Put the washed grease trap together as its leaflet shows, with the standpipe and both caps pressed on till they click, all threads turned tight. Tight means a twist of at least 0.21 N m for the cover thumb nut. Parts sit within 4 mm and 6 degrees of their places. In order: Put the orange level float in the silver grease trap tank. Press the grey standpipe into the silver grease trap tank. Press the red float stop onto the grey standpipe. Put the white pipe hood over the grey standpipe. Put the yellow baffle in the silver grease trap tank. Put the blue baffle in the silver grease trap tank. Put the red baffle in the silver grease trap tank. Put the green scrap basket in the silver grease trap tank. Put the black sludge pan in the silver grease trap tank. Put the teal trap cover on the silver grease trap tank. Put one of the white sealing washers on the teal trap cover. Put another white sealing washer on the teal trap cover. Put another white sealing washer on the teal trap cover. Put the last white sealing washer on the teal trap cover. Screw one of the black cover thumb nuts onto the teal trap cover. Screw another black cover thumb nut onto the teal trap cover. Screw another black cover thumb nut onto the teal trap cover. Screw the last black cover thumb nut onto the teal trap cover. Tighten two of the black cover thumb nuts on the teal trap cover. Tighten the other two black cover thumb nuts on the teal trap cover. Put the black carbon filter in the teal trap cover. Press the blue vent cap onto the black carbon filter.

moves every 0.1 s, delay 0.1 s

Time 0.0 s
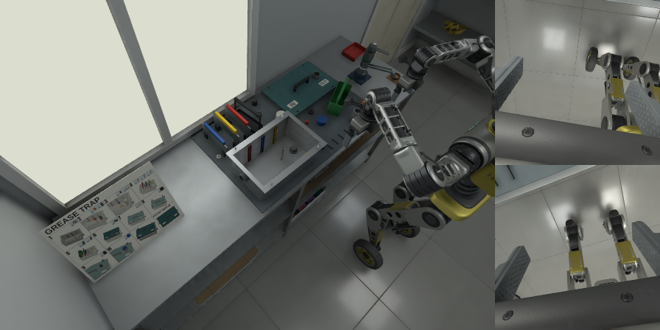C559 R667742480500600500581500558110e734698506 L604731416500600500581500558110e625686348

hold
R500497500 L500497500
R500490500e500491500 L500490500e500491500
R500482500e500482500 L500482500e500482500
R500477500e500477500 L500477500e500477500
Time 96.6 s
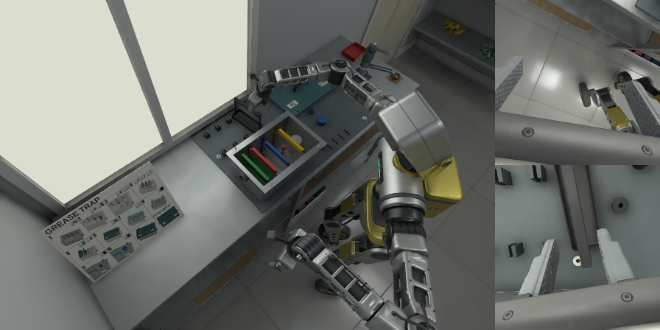C559 R507764484477595520566500575042e591710484 L528742312479595523558493581110e590683248

R500499499
hold
hold
R489509511
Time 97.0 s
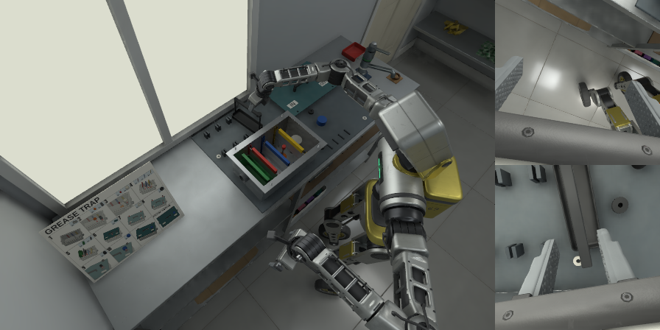C559 R507764484477595520566500575042e591710484 L528742312479595523558493581110e590683248

R478519521
R479526520
R487525512
R494516506
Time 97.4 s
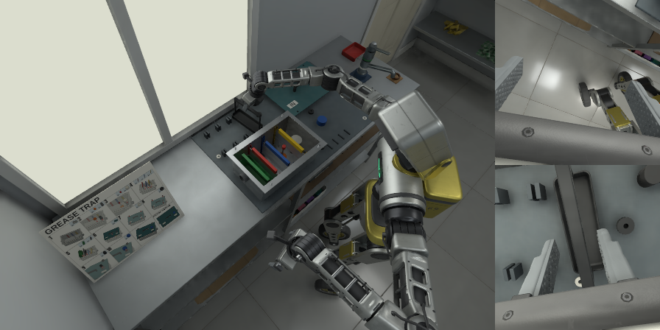C559 R500772491478595520566500575042e585714480 L528742312479595523558493581110e590683248

R498507502
hold
R500500500
hold
R500500501500500500465
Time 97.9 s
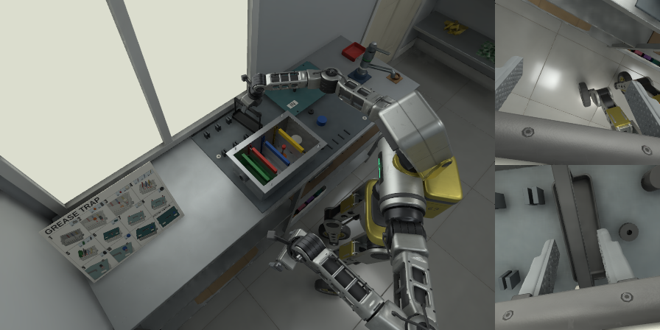C559 R499775492477595520566500575042e583716478 L528742312479595523558493581110e590683248

R500500500
hold
hold
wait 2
R500476499
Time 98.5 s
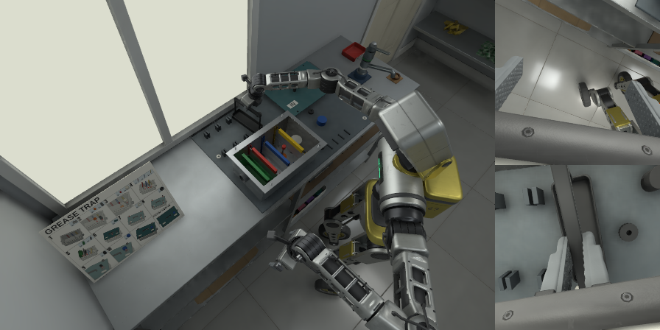C559 R499775492477595520566500575013e583716478 L528742312479595523558493581110e590683248

R500452498e503477504
R502440496e504472503
R504443492e502476501
R505445487500501500500e502477500
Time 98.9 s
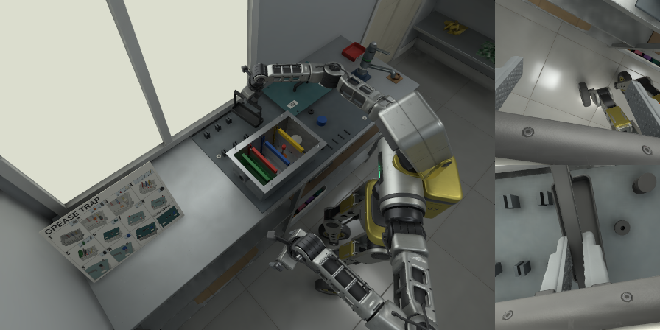C559 R499759491477595520566500575013e584708479 L528742312480595523558493581110e590683249

R506447481e503478499
R509452474500502500500e502478498
R512459466500502500500
R515468458500502500500
